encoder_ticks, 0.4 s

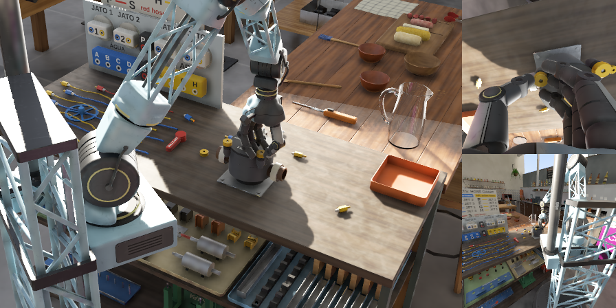R joints 18 27 40 123 -28 39 -66, 566 138 973, 0 -1 -100, -30 95 -1, 22, tips 0 -20 176, 30 13 176, 0 25 179, -30 11 176. Torso joints 519. Base. Camera -321 -1158 2010, 43 71 -56, 87 -50 4
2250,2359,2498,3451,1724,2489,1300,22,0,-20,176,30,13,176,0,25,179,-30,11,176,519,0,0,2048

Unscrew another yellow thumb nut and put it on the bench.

2346,2408,2625,3449,1620,2525,870,7,0,-8,172,30,12,176,0,12,175,-30,11,176,519,0,0,2048
